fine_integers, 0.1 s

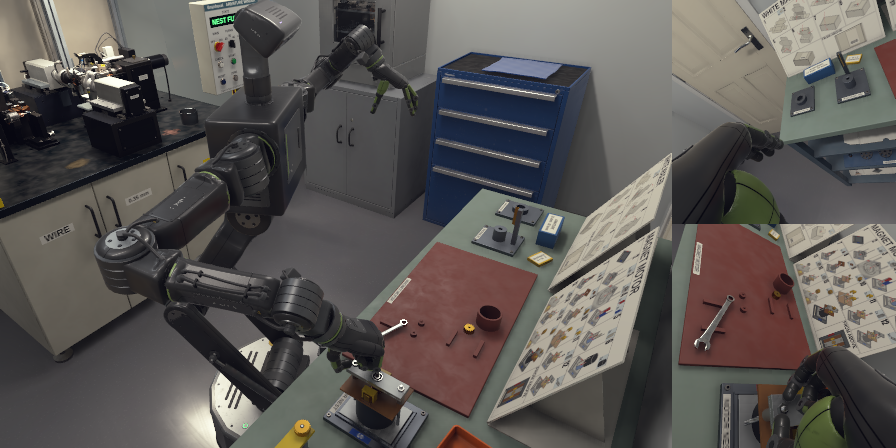R 316 -509 111, -1 -1 -100, 86 52 -1, 6, tips 18 32 106, 18 62 108, 7 43 74, -10 40 66, -21 39 59. L 332 302 307, 0 0 -100, -100 0 0, 96, tips 15 12 123, 21 -106 124, 4 -106 125, -13 -107 122, -28 -104 102. Base. Camera 376 -1083 775, -13 84 -53, 99 15 -1
31641,-50890,11078,-15446,-27319,166,559,1759,3227,10582,1802,6224,10813,657,4348,7406,-955,4013,6556,-2108,3916,5927,33176,30160,30676,22220,-22199,-16,9600,1504,1201,12308,2111,-10567,12423,402,-10621,12530,-1255,-10690,12155,-2816,-10437,10222,0,0,0

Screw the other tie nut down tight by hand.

31755,-50739,11085,-8907,-30101,146,623,1762,3220,10583,1768,6191,10802,655,4355,7423,-957,4014,6561,-2078,3913,5925,33217,30151,30654,22219,-22190,-36,9600,1502,1195,12310,2112,-10563,12425,402,-10616,12531,-1257,-10692,12153,-2816,-10435,10223,9,9,2
